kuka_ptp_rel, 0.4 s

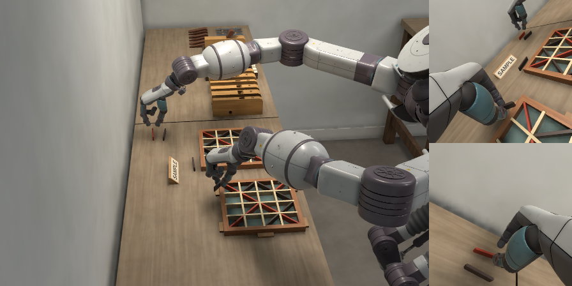R joints 131 41 -101 61 77 -49 33, 1041 -375 57, 8 0 -100, 99 -9 8, 5, tips 22 40 153, 24 76 155, 9 54 93. L joints 142 41 -110 105 74 -45 46, 805 44 72, 5 -7 -100, -87 49 -8, 0, tips 21 -48 153, 25 -70 155, 9 -54 83. Torso joints 311. Base. Camera 898 1372 1109, -5 -83 -55, -100 7 -2

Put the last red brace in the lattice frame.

R: PTP_REL {A1 -0.06, A2 0.02, A3 -0.01, A4 0.01, A5 -0.01, A6 0.05, A7 0.02}
R: GRIP(4.9)
L: PTP_REL {A1 -0.10, A2 4.80, A3 -0.99, A4 3.92, A5 3.22, A6 2.57, A7 -6.60}
